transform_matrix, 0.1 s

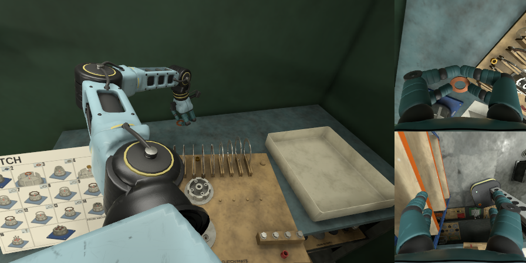R 272 -500 271, -1 0 -100, -95 32 1, 112, tips 19 -66 131, 19 66 131, -19 66 131, -19 -66 131. L 276 684 140, 5 3 -100, 24 -97 -2, 0, tips 18 7 108, 19 -7 108, -19 -21 109, -19 21 109. Base. Head 67 42. Camera 83 78 650, 29 69 -66, 92 -39 0
right matrix: -0.324 -0.946 -0.006 0.272 -0.946 0.324 -0.001 -0.500 0.002 0.005 -1.000 0.271; gripper: 0.112; thumb: 0.019 -0.066 0.131; index: 0.019 0.066 0.131; middle: -0.019 0.066 0.131; ring: -0.019 -0.066 0.131
left matrix: 0.970 0.237 0.055 0.276 0.236 -0.971 0.032 0.684 0.061 -0.018 -0.998 0.140; gripper: 0.000; thumb: 0.018 0.007 0.108; index: 0.019 -0.007 0.108; middle: -0.019 -0.021 0.109; ring: -0.019 0.021 0.109
base: 0.000 0.000 0.000
head: 1.174 0.727

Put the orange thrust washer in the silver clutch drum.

right matrix: -0.324 -0.946 -0.004 0.272 -0.946 0.324 -0.001 -0.500 0.002 0.004 -1.000 0.271
left matrix: 0.951 0.305 0.060 0.226 0.303 -0.952 0.033 0.694 0.067 -0.013 -0.998 0.140; thumb: 0.018 0.005 0.107; index: 0.019 -0.005 0.107; middle: -0.019 -0.018 0.108; ring: -0.019 0.018 0.108
